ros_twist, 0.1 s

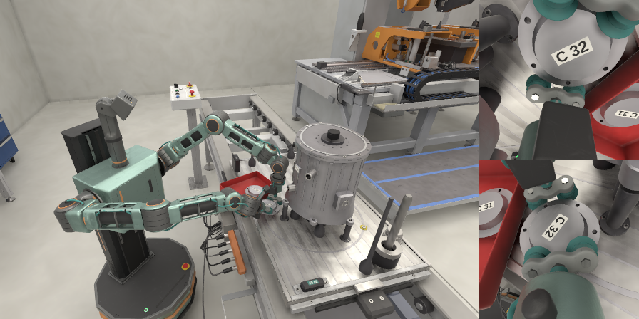R 627 262 42, 7 77 -63, 100 -9 -1, 40. L 634 345 25, -1 -11 -99, -100 8 0, 40. Camera 994 -561 830, -45 73 -51, 86 52 -1

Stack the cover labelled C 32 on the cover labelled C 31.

right_twist: {linear: {x: -0.007, y: 0.002, z: 0.026}, angular: {x: 0.00, y: 0.00, z: 0.00}}
right_gripper: {position: 0.040}
left_twist: {linear: {x: -0.002, y: -0.001, z: 0.024}, angular: {x: 0.00, y: 0.00, z: 0.00}}
left_gripper: {position: 0.040}
